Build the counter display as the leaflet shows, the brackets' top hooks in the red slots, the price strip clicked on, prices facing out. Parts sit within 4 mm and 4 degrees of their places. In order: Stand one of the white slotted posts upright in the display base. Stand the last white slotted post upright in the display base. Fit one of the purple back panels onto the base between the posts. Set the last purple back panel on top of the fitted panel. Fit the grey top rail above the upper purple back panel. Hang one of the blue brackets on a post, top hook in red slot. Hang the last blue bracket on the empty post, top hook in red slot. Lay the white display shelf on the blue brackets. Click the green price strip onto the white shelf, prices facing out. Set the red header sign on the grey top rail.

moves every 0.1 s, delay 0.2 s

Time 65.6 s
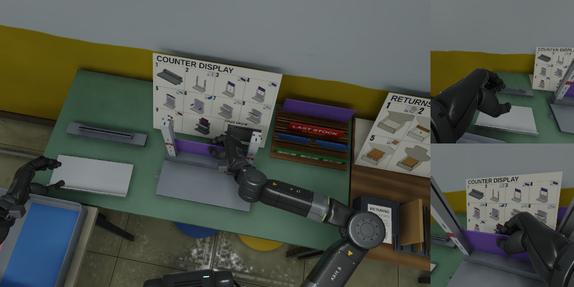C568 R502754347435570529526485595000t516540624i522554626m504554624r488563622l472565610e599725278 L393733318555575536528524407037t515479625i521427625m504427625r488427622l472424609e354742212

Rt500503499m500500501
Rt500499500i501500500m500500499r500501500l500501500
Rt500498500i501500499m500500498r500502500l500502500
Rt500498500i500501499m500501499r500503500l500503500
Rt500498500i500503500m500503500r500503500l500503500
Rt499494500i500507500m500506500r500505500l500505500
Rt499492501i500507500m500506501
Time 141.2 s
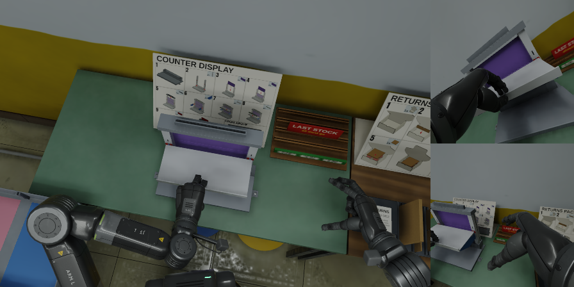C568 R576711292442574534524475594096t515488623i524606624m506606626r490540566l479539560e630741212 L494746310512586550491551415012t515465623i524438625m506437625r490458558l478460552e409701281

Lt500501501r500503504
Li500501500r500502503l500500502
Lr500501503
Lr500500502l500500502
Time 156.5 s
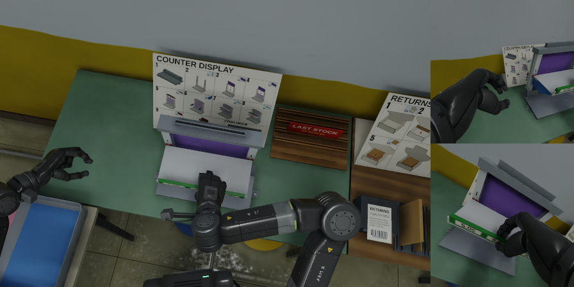C568 R494744311487596524521479596022t515528624i523565626m506565625r490542558l478541553e574701283 L411733323565575510487524404019t515470624i524437625m506436625r490460566l479461559e355736228

Rt500501500i501500499r500500503l500500503
Rm501500500r500500502l500500502
R501495499t500501500r500500502
R501488499
R501482499r500500502l501500501
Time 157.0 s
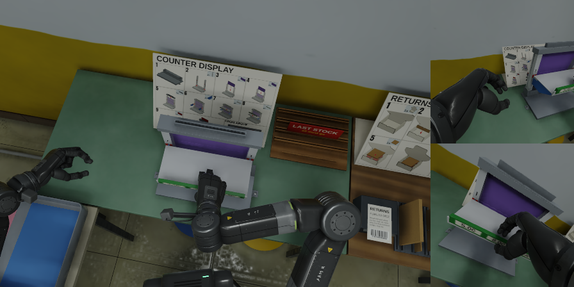C568 R494744311487596524521479596025t515527624i524566625m506567625r490541564l478540558e574701283 L411733323565575510487524404019t515470624i524437625m506436625r490460566l479461559e355737228

R501478499
R501479499e500491494
R501482499l500499501e500491494
R501487499
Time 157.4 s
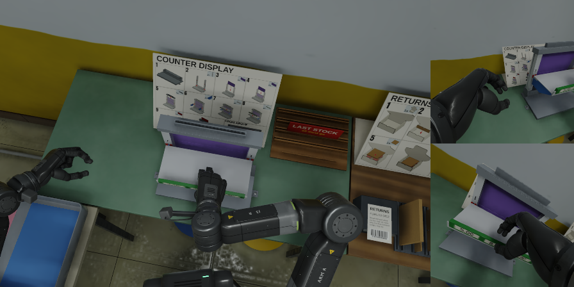C568 R494738311487596524521479596024t515527624i524566625m507567625r490541566l479540559e575699281 L411733323565575510487524404019t515470624i524437625m506436625r490460566l479461559e355736228

hold
hold
hold
Rt500499500i500502501
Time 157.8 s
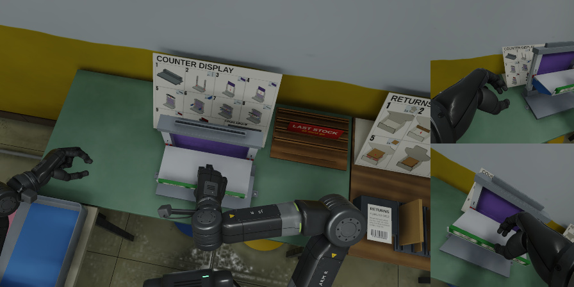C568 R494733311487596524521479596024t515527624i524566625m507567625r490541566l479539560e575696279 L411733323565575510487524404019t515470624i524437625m506436625r490460566l479461559e355737228

Rt500491502i500512503m500506502r500498505l501500501
Rt500477502i499522502m499519502r499499523l501497513
Rt500468500i498531499m498528502r497525548l499510537
Rt500471497i497527497m498530499r498559548l493542546
Rm498521498r499558527l492562527
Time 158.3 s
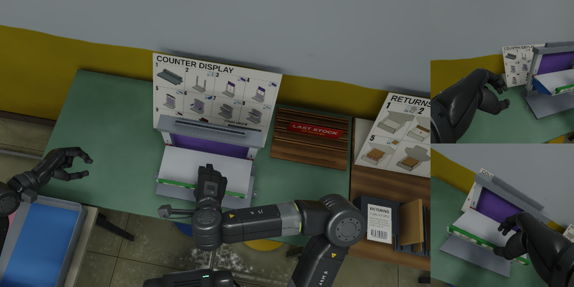C568 R494733311487596524521479596056t515511626i523584628m506580627r490538584l480536570e575696279 L411733323565575510487524404019t515470624i524437625m506436625r490460566l479461559e355737228

Rr500534506l494552502
Rr500516498l499526492
Rr500509498
R502497494t500505502i500494501m500495500r500497498l501492504
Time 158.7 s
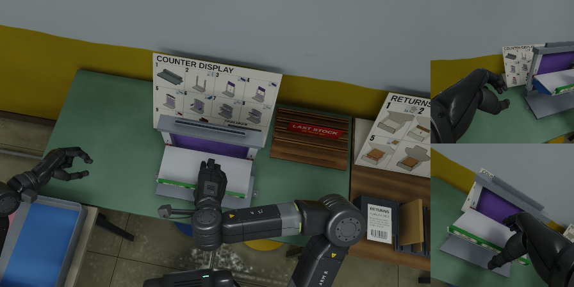C568 R494733311487596524521479596096t515488623i521604625m504606626r488599623l472599605e575696279 L411733323565575510487524404019t515470624i524437625m506436625r490460566l479461559e355737228

R505495486500500502500t500511502i500489501m500489500r500490499
R514492482501500503500t500511501i500490500m500489500r500489500l500490504
R528493484501500504500t500511500i500494498m500489499r500488500l500490502
R541495491501501505500i500493499m500489500r500488500l499489500
